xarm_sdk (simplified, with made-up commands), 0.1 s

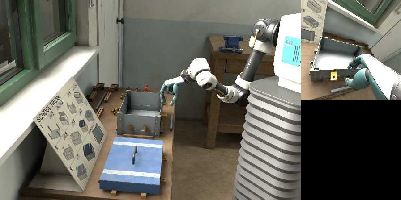R 399 -372 156, 18 -5 -98, 32 -94 11, 27, tips 15 26 124, 24 68 125, 7 68 125, -9 40 66, -21 39 59. Base. Camera 1339 761 765, -55 -74 -38, -81 58 4
arm.set_servo_cartesian([399.2, -372.2, 155.8, 173.8, -9.1, 19.6])
arm.set_gripper_position(241)
arm.move_thumb(14.9, 25.8, 124.3)
arm.move_index(23.9, 68.1, 125.2)
arm.move_middle(6.7, 67.9, 125.1)
arm.move_ring(-9.4, 39.9, 65.9)
arm.move_little(-21.3, 39.1, 59.4)
base.move(0.0, 0.0, 0.0)

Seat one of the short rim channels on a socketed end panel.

arm.set_servo_cartesian([376.6, -370.7, 141.2, 174.4, -6.0, 29.5])
arm.set_gripper_position(240)
arm.move_thumb(15.0, 25.6, 124.4)
arm.move_index(23.9, 68.2, 125.2)
arm.move_middle(6.7, 67.9, 125.0)
arm.move_ring(-9.5, 40.1, 65.2)
arm.move_little(-21.2, 39.1, 59.2)
base.move(0.0, -0.2, 0.0)
